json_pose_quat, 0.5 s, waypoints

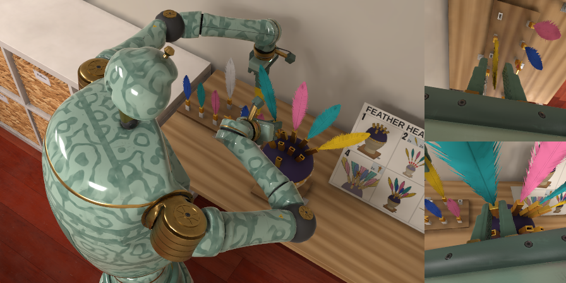R 486 51 301, 82 24 -52, 45 -83 33, 13. L 580 278 227, 0 0 -100, -88 -47 0, 26. Base. Camera -150 -782 1546, 28 55 -79, 89 -46 0
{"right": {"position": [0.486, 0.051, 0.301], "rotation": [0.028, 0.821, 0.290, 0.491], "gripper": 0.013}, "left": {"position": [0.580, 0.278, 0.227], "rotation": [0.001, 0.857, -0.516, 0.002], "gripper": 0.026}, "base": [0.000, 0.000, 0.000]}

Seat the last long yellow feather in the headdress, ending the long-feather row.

{"right": {"position": [0.506, 0.055, 0.287], "rotation": [0.027, 0.821, 0.291, 0.491], "gripper": 0.000}, "left": {"position": [0.581, 0.278, 0.201], "rotation": [0.002, 0.857, -0.516, 0.001], "gripper": 0.000}}
